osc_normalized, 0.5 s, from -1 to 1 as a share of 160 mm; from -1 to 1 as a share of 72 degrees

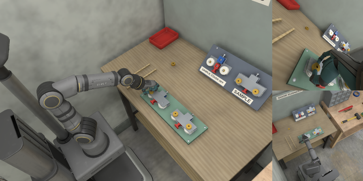R 433 -28 41, 1 0 -100, 95 -30 1, 11, tips 15 23 91, 17 56 91, 5 38 53. Base. Camera 102 -608 891, 25 59 -77, 80 -57 -17

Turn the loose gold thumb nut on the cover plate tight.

[0.000, -0.001, 0.012, -0.001, 0.000, 0.551, 0.61, 0.000, -0.125, 0.050, -0.022, 0.127, 0.059, 0.000, 0.000, 0.000, 0.000, 0.000, 0.000]
